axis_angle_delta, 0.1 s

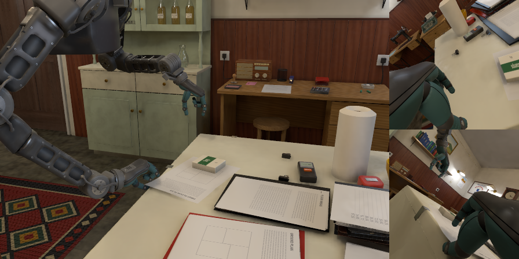R 191 -115 14, 53 45 -71, 54 46 70, 22, tips 16 21 125, 15 71 125, 6 44 74, -10 41 66. L 339 215 156, 0 0 -100, -98 18 0, 35, tips 15 -12 124, 15 -81 125, 6 -44 74, -10 -40 66. Base. Camera 323 -1153 539, 1 95 -32, 100 -1 -1

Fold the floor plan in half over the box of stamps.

right position: 0.7 -0.4 1.3; rotation: -0.44 -0.06 0.89 1.1; gripper: 2.0; thumb: -0.1 0.2 0.0; index: 0.0 -0.1 0.0; middle: 0.0 0.0 0.0; ring: 0.0 0.0 0.0
left position: 0.0 0.0 0.0; gripper: 3.5; thumb: 0.0 0.0 0.0; index: 0.0 0.0 0.0; middle: 0.0 0.0 0.1; ring: 0.0 0.1 0.0
base: 0.0 0.0 0.0
